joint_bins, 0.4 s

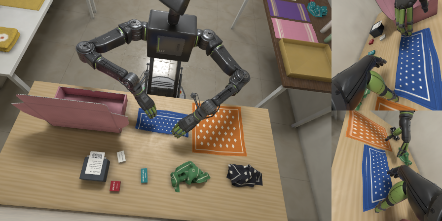R joints 95 48 -93 112 86 -53 11, 463 -92 105, 1 -1 -100, 57 82 0, 96, tips 15 -12 123, 21 106 124, 4 106 126, -13 107 121, -28 105 102. L joints 87 40 -81 86 94 -60 -13, 561 118 104, 1 1 -100, -54 84 0, 96, tips 15 12 123, 21 -106 124, 4 -107 126, -13 -107 122, -28 -105 102. Torso joints 324. Base. Camera 931 -47 1082, -43 6 -90, -7 99 10

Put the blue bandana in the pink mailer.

118 115 134 111 161 126 61 255 128 128 128 128 128 128 128 128 128 128 128 128 128 128 128 121 111 134 102 156 113 62 255 128 128 128 128 128 128 128 128 128 128 128 128 128 128 128 131 128 128 128
